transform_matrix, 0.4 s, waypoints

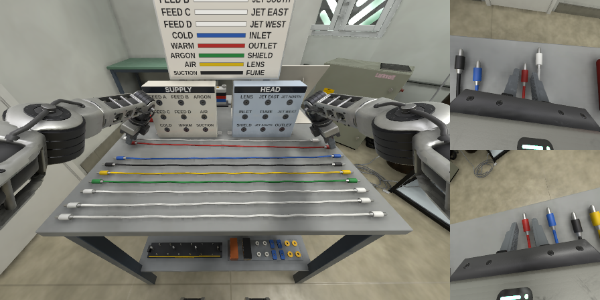R 614 -430 29, -1 -58 -82, -100 1 0, 29. L 640 397 29, 10 57 -82, 99 -17 0, 25. Base. Head 0 40. Camera 125 0 404, 76 0 -64, 0 -100 0
right matrix: -0.007 -1.000 -0.011 0.614 -0.818 0.012 -0.575 -0.430 0.575 0.005 -0.818 0.029; gripper: 0.029
left matrix: 0.137 0.986 0.099 0.640 0.806 -0.169 0.568 0.397 0.576 0.002 -0.817 0.029; gripper: 0.025
base: 0.000 0.000 0.000
head: 0.001 0.701

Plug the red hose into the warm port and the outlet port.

right matrix: 0.001 -1.000 -0.003 0.614 -0.818 0.001 -0.576 -0.431 0.576 0.003 -0.818 0.015
left matrix: 0.139 0.985 0.102 0.641 0.807 -0.172 0.564 0.397 0.573 0.004 -0.819 0.015
